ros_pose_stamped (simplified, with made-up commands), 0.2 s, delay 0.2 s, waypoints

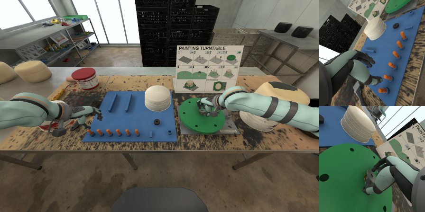R 505 -225 923, 0 0 -100, 93 38 0, 17, tips 14 18 90, 14 58 92, 5 37 54. L 401 283 974, 0 0 -100, -88 48 0, 40, tips 13 -13 105, 20 -66 105, 5 -66 105. Base. Head 0 40. Camera 145 1 1362, 67 0 -74, 0 -100 0
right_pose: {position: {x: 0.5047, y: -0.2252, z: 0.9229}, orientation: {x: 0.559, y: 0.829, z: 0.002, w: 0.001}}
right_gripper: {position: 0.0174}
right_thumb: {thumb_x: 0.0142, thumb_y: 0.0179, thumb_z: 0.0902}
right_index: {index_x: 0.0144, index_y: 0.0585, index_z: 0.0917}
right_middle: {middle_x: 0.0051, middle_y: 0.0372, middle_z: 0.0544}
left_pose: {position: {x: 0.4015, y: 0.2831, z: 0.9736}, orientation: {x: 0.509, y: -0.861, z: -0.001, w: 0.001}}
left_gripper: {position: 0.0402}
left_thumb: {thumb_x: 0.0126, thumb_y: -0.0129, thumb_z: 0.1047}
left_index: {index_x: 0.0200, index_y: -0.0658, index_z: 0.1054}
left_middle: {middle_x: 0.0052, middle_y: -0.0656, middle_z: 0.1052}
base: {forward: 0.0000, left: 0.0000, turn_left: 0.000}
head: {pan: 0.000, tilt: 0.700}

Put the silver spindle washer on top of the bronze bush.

right_pose: {position: {x: 0.5050, y: -0.2261, z: 0.9181}, orientation: {x: 0.557, y: 0.831, z: 0.001, w: -0.002}}
right_gripper: {position: 0.0123}
right_thumb: {thumb_x: 0.0142, thumb_y: 0.0214, thumb_z: 0.0895}
right_index: {index_x: 0.0150, index_y: 0.0529, index_z: 0.0899}
right_middle: {middle_x: 0.0051, middle_y: 0.0368, middle_z: 0.0543}
left_pose: {position: {x: 0.4023, y: 0.2834, z: 0.9736}, orientation: {x: 0.514, y: -0.858, z: 0.000, w: 0.003}}
left_gripper: {position: 0.0401}
left_thumb: {thumb_x: 0.0128, thumb_y: -0.0128, thumb_z: 0.1046}
left_index: {index_x: 0.0200, index_y: -0.0651, index_z: 0.1056}
left_middle: {middle_x: 0.0054, middle_y: -0.0663, middle_z: 0.1052}
base: {forward: 0.0000, left: -0.0001, turn_left: 0.000}
head: {pan: -0.002, tilt: 0.700}
